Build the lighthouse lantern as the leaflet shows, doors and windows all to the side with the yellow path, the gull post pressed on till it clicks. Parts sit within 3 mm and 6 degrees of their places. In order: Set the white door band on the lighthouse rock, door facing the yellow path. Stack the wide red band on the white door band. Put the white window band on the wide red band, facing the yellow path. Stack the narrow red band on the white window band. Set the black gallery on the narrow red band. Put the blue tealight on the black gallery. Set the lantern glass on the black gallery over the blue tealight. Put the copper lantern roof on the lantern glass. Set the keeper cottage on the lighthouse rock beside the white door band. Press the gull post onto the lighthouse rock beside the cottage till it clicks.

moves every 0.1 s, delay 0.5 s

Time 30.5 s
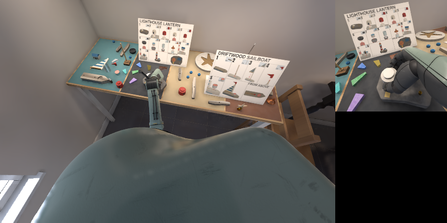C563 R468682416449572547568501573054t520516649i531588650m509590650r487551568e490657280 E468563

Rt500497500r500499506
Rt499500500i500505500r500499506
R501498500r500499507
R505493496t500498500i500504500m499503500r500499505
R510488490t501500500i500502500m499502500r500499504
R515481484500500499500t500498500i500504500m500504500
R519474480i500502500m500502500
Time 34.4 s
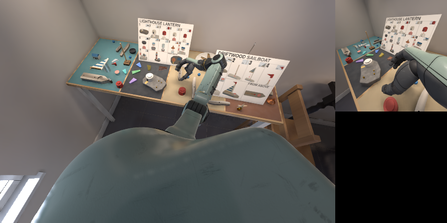C563 R522663405436575481472500596072t519511649i531602650m508602650r487548580e531628312 E468563

hold
R499501497500505500500
R499502494500510500500
R499503491500514500500
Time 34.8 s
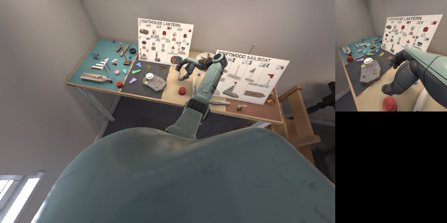C563 R523663405437575480470500596072t519511649i531602650m508602650r487548580e531626313 E468563

R499503489500517500500
R498504488500520500500
R498504487500522500500
R497504486500523500500
R496504485500524500500
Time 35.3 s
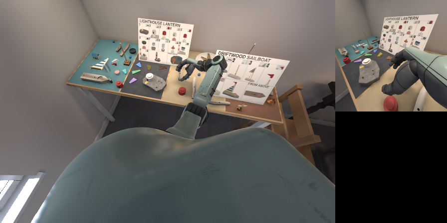C563 R523664404436575485478500598072t519511649i531602650m508602650r487548580e530631308 E468563

R496505485500524500500
R496505486500525500500
R496505486500525500500
R496505486500525500500
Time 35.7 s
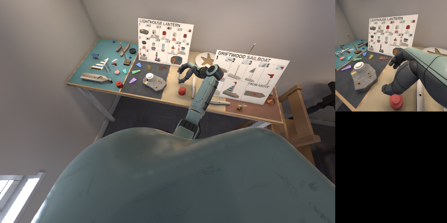C563 R522665400435576505508500600072t519511649i531602650m508602650r487548580e522646293 E468563

R496505486500525500500
R495505486500525500500
R494505487500525500500
R494505487500525500500
